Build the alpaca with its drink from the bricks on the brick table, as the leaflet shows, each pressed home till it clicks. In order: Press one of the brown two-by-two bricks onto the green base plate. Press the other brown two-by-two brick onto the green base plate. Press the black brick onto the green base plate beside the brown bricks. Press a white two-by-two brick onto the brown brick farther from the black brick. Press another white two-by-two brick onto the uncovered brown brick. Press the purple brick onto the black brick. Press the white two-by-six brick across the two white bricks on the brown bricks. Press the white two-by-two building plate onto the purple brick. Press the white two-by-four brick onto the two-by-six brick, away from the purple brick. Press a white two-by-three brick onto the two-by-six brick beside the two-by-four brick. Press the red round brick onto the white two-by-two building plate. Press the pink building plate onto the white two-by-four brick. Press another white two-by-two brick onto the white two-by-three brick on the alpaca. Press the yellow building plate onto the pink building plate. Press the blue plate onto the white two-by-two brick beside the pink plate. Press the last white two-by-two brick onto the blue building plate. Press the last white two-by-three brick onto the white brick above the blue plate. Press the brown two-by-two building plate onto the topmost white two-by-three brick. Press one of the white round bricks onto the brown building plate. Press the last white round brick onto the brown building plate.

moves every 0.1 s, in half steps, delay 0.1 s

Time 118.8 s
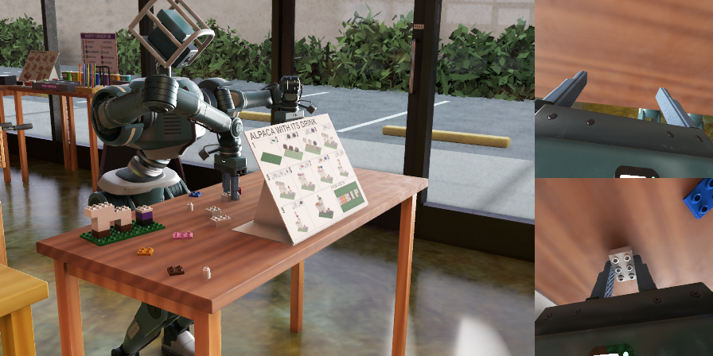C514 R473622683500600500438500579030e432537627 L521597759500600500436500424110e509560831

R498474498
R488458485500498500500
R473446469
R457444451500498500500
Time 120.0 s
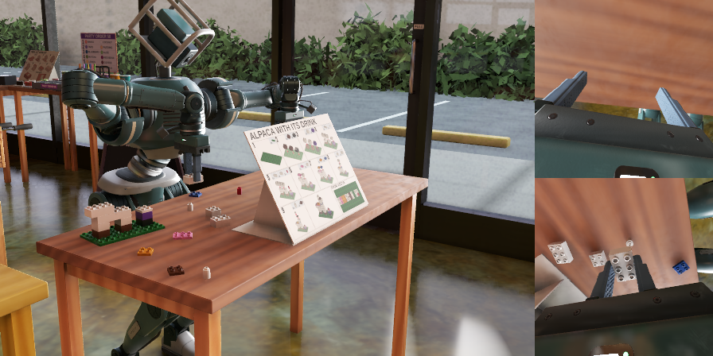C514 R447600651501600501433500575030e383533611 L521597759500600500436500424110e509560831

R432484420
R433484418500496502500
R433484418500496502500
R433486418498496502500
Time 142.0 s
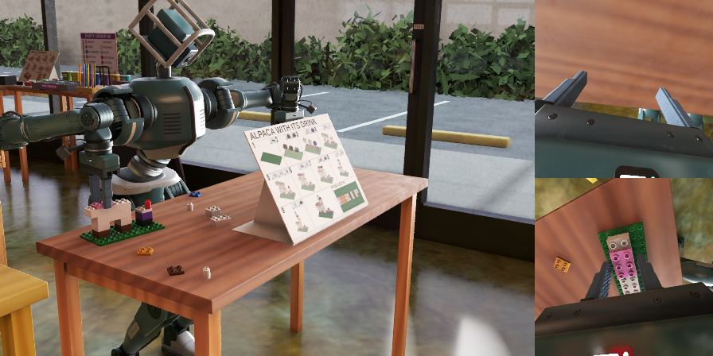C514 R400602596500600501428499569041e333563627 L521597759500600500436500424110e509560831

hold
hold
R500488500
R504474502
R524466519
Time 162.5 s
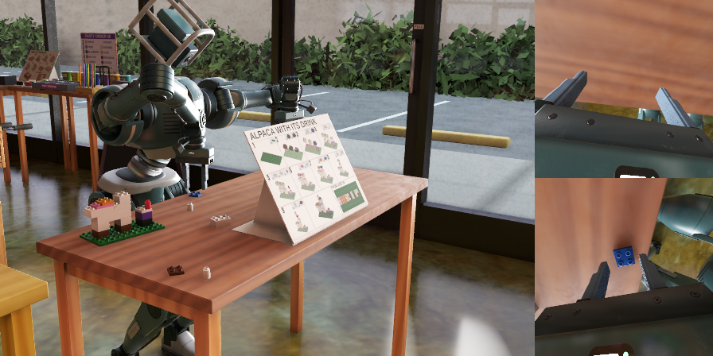C514 R445618694501600500403501526048e431530628 L521597759500600500436500424110e509560831

R498518500
R500512500
R502506500
hold
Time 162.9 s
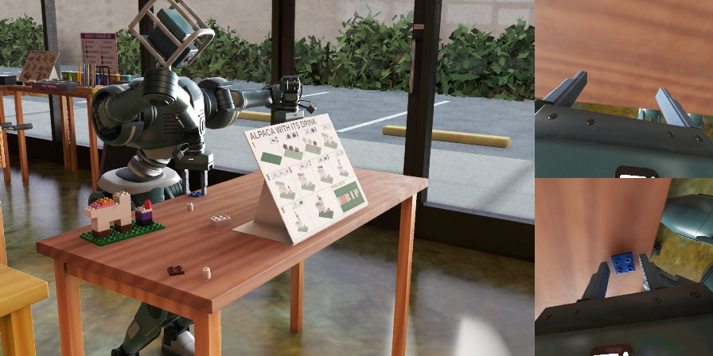C514 R444622694500600500403500526048e432533628 L521597759500600500436500424110e509560831

hold
R500500500500500500460
R500500500500500500460
R500500500500500500460
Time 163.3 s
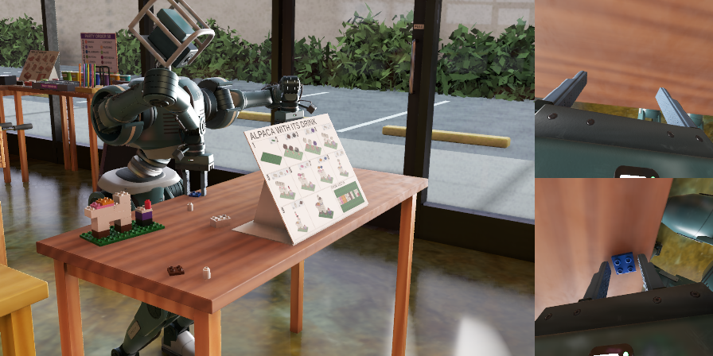C514 R444623694500600500403500526040e432533628 L521597759500600500436500424110e509560831

R500500500500500500465
hold
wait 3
R500488500
R500472498
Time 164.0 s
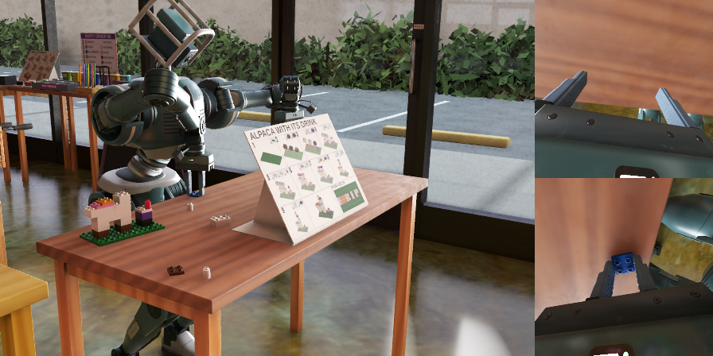C514 R444623694500600500403500526031e432533628 L521597759500600500436500424110e509560831

R502450484500504500500
R504432466500508500500
R509430441500510500500
R513440419500512500500
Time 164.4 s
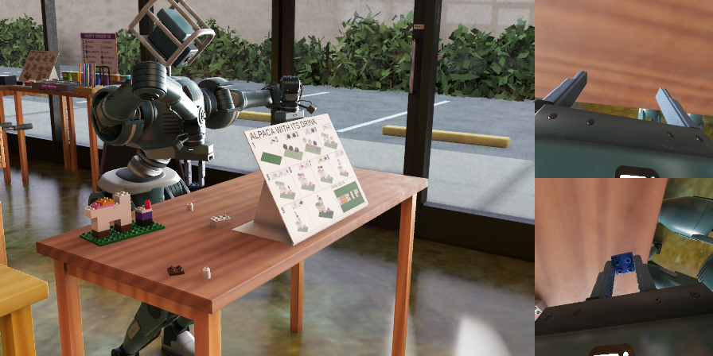C514 R445612690501600500404501529031e423527624 L521597759500600500436500424110e509560831

R517454401500514502500
R516466395500514502500
R512474393498514500500e408514476
R508478392498516500500e417514483
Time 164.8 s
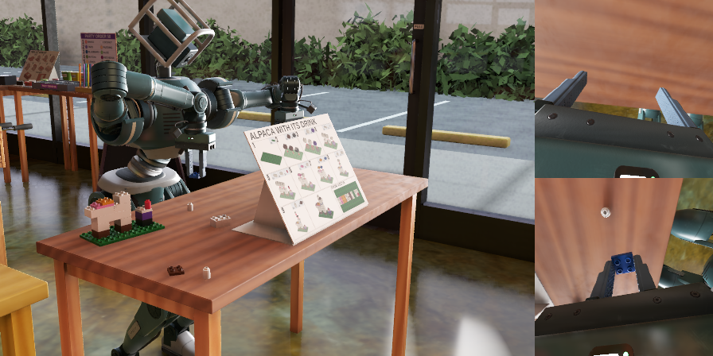C514 R449602670500600501408500538031e401529614 L521597759500600500436500424110e509560831

R498478391498516500500e419520487
R484478392498516500500e418524491
R467476398498516500500e416526497
R454476402498516500500e413528503
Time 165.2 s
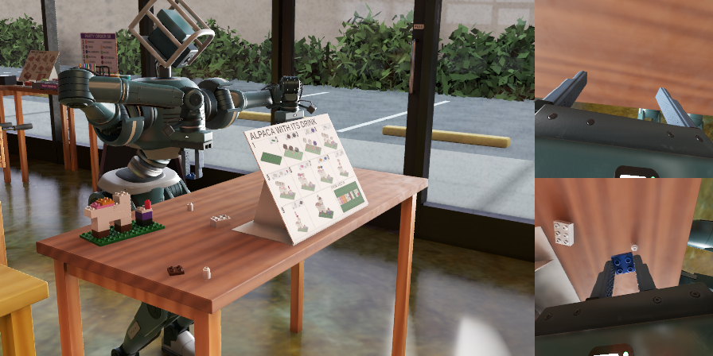C514 R448597646501600500413500549031e382533611 L521597759500600500436500424110e509560831

R439478411500516502500e411532508
R428478420500516502500
R419480427498516502500
R415482432498514502500
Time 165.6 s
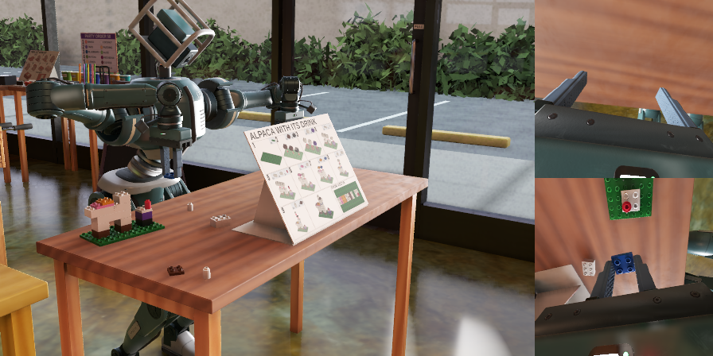C514 R436591627501600501419500559031e361541613 L521597759500600500436500424110e509560831

R411486434500514502500
R414492436500512502500
R429508446498508502500
R450522462498506502500
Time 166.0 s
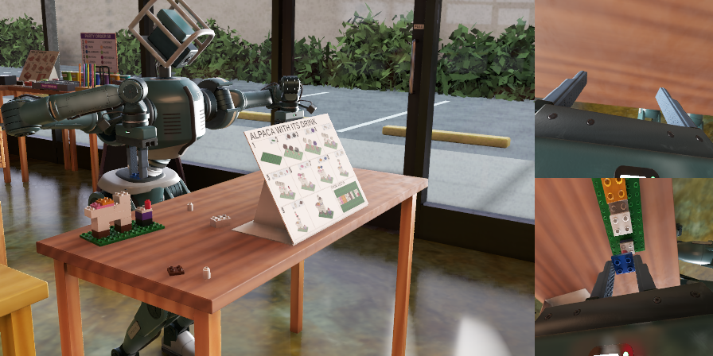C514 R417588612501600501426500567031e344553619 L521597759500600500436500424110e509560831

R474526479
R493524493
R500514498
hold
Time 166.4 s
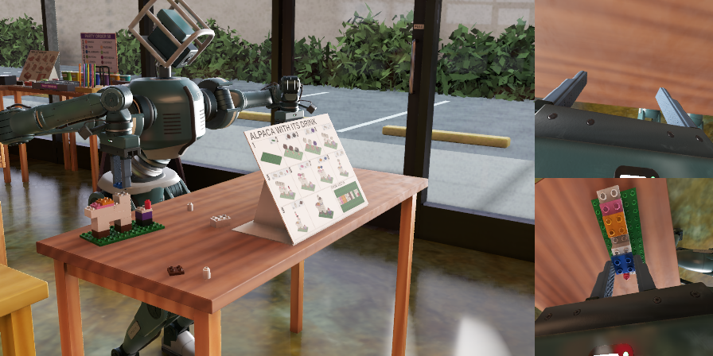C514 R410593607500600500428500569031e339558622 L521597759500600500436500424110e509560831

hold
R498506498500502500500
R497510494502502500500
R496510496
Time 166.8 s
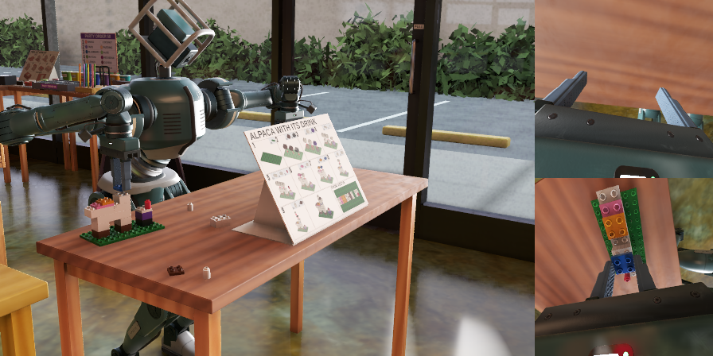C514 R410594606500600500428500569031e339558622 L521597759500600500436500424110e509560831

R498508498
R500506500
R500506500
R500508500
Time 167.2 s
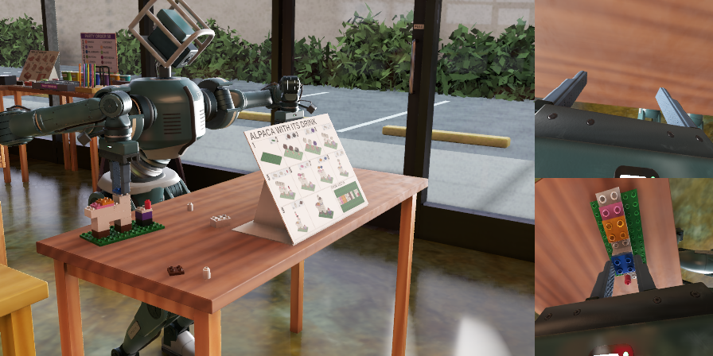C514 R409596606500600501428499570031e338559622 L521597759500600500436500424110e509560831

R500510500
R500514500
R500518500
R500518500
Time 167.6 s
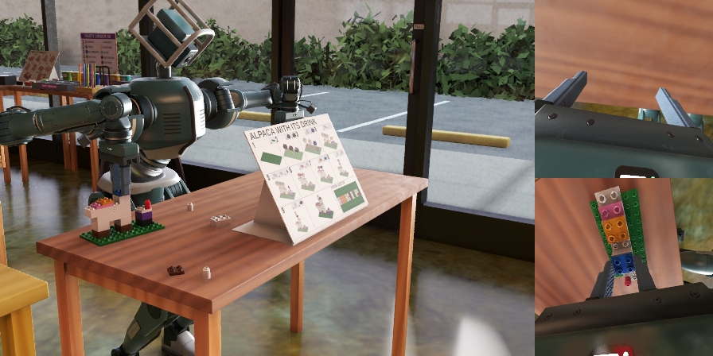C514 R409597606500600500428500569031e338559622 L521597759500600500436500424110e509560831

R500522500
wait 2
R500512500
R500504500502500500510
R500502500
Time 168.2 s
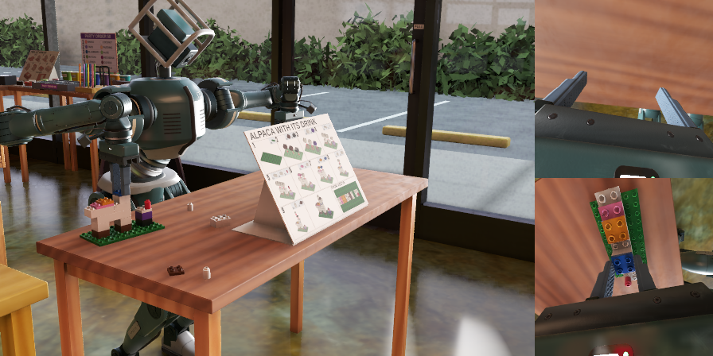C514 R409597606500600500428500569032e338559622 L521597759500600500436500424110e509560831

hold
hold
hold
hold
R500488500
